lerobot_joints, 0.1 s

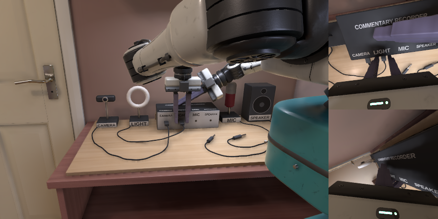R joints 82 12 -108 49 -20 33 -140, 654 81 109, 26 81 -52, -60 -29 -75, 0. L joints 73 13 -72 58 68 -93 30, 579 103 62, 0 0 -100, -21 -98 0, 31. Torso joints 391. Base. Camera -162 397 369, 91 -27 -32, -29 -96 -1
{"right_j1.pos": 81.8, "right_j2.pos": 11.8, "right_j3.pos": -108.4, "right_j4.pos": 49.4, "right_j5.pos": -19.6, "right_j6.pos": 32.9, "right_j7.pos": -139.8, "right_grip.pos": 0, "left_j1.pos": 72.8, "left_j2.pos": 12.6, "left_j3.pos": -71.5, "left_j4.pos": 58.2, "left_j5.pos": 67.8, "left_j6.pos": -93.1, "left_j7.pos": 29.9, "left_grip.pos": 24, "t1.pos": 391.1, "forward.pos": 0.0, "left.pos": 0.0, "turn_left.pos": 0.0}

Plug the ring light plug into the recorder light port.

{"right_j1.pos": 85.4, "right_j2.pos": 13.8, "right_j3.pos": -110.9, "right_j4.pos": 54.3, "right_j5.pos": -20.8, "right_j6.pos": 32.2, "right_j7.pos": -135.9, "right_grip.pos": 0, "left_j1.pos": 74.4, "left_j2.pos": 13.7, "left_j3.pos": -69.1, "left_j4.pos": 59.1, "left_j5.pos": 70.2, "left_j6.pos": -96.1, "left_j7.pos": 31.0, "left_grip.pos": 24, "t1.pos": 390.9, "forward.pos": 0.0, "left.pos": 0.0, "turn_left.pos": 0.0}
